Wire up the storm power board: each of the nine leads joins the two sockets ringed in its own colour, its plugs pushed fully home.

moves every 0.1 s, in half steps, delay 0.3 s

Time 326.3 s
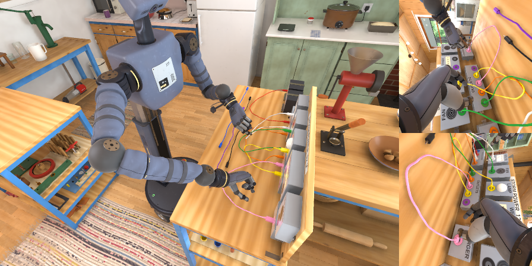C545 R538683347554572457565496576015t515526624i516568626m506544574r490540566l479539560e433604334 L550669422575564482515510598017t515475624i515431625m506456574r490460566l478461559e504677518

R492480537503522501500 L519510594499464505500e446502539
R492480537503524501500 L520510593500466507500e452498536
R492482537504524502500 L519508587500470507500e459496533
R494482536504522502500 L518506578499472505500e465496528
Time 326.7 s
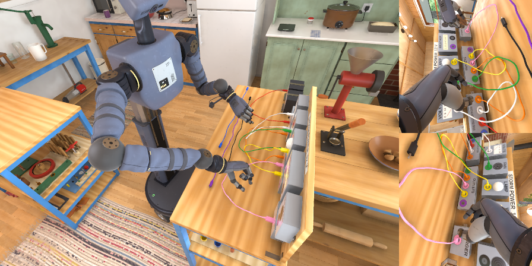C545 R536679355546573450577495563015t515526624i516568626m506544574r490540566l479539560e434603335 L554671443573568500489511599017t515475624i515431625m506456574r490460566l478461559e494678529

R494484534503520501500 L516506565499476503500e471496522
R494486529500518500500 L512506551499480503500e479496515
R494492517500512500500 L506502529499488503500
R499496505
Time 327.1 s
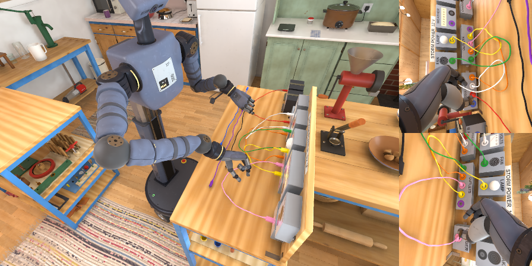C545 R534675363536575445587495549015t515526624i516568626m506544574r490540566l479539560e437602335 L558672461568572515467512594017t515475624i515431625m506456574r490460566l478461559e485677537

hold
L501500497502500499500
hold
hold
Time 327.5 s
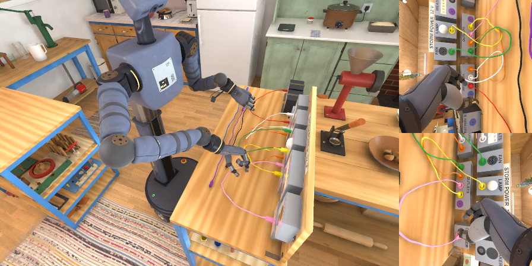C545 R533674366532575443590495543015t515526624i516568626m506544574r490540566l479539560e440603336 L559673467566573519461511591017t515475624i515431625m506456574r490460566l478461559e482676539

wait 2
R498498501
R497496502
R497496502
hold
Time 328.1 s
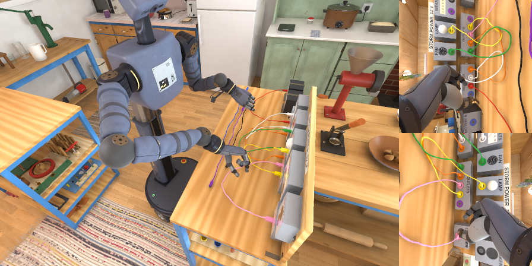C545 R533674366532575443590495543015t515526624i516568626m506544574r490540566l479539560e440603336 L559673467566572520461511591017t515475624i515431625m506456574r490460566l478461559e482676539

hold
hold
R500494500e500490500 L500494500e498492501
R500480500e500476500 L498480501e498478501
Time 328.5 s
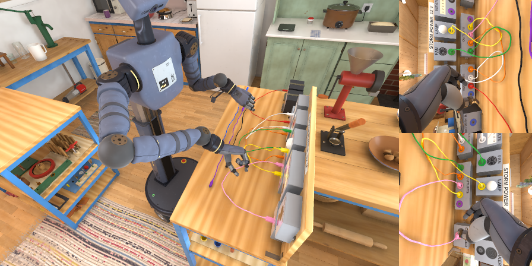C545 R533673366532575443590495543015t515526624i516568626m506544574r490540566l479539560e440602336 L559673467566572520461511591017t515475624i515431625m506456574r490460566l478461559e482676539

R498464501e500462500 L498464501e498464501
R498454501e500454500 L500454500e502458499
R500452500e500454500 L500454500e502456499
R500462500e500460500 L500462500e497458502
R500476500e500474500 L500476500e495468503
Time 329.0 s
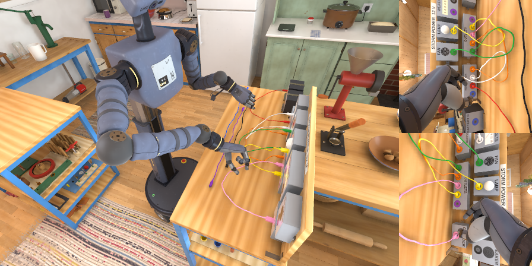C545 R533669366532575443590495543015t515526624i516568626m506544574r490540566l479539560e440598336 L559669467566572520461511591017t515475624i515431625m506456574r490460566l478461559e482672539

Le498488501
hold
hold
hold
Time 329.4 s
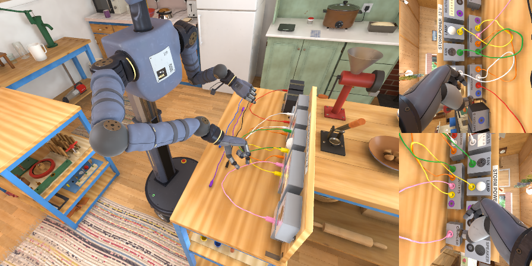C545 R533660366532575443590495543015t515526624i516568626m506544574r490540566l479539560e440589336 L559661467566572520461511591017t515475624i515431625m506456574r490460566l478461559e482664539

hold
R494510522503512501500 L506508529499490503500
R491522543504526502500 L514516562498480504500
R489528556504532502500 L518524585499474505500
